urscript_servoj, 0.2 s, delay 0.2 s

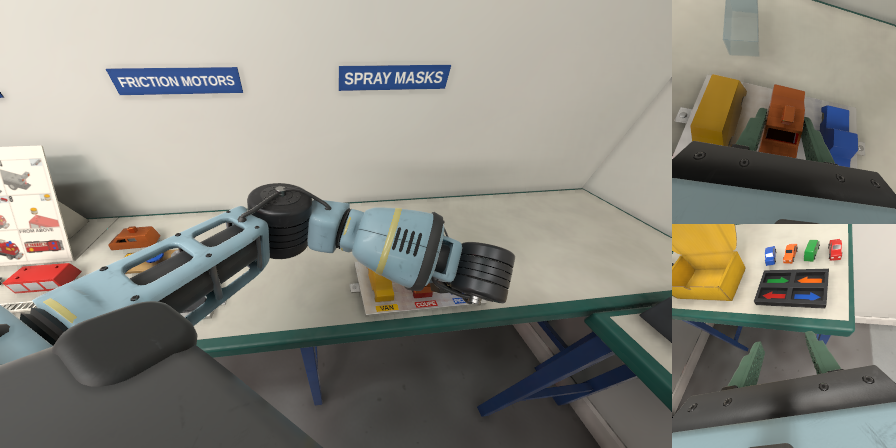R joints -7 14 92 135 -115 87 -8, 151 -633 106, 62 -42 -67, -57 -82 -1, 58. L joints 112 6 -94 86 -135 103 113, 595 41 59, 54 39 -75, 58 -81 0, 47. Torso joints 364. Base. Head 30 40. Camera 203 42 474, 66 38 -64, 49 -87 0
servoj([-0.1141, 0.2399, 1.6099, 2.3546, -2.0039, 1.5181, -0.1439]) # right
rq_move(121) # right
servoj([1.9617, 0.1048, -1.6414, 1.4995, -2.3600, 1.7949, 1.9785]) # left
rq_move(146) # left
set_torso([0.364])
set_base([0.000, 0.000, 0.0000])
set_head([0.5171, 0.6996])

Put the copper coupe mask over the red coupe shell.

servoj([1.9493, 0.0974, -1.6952, 1.4787, -2.3598, 1.7442, 2.0105]) # left
rq_move(160) # left
set_base([0.000, 0.000, 0.0003])
set_head([0.5146, 0.6995])
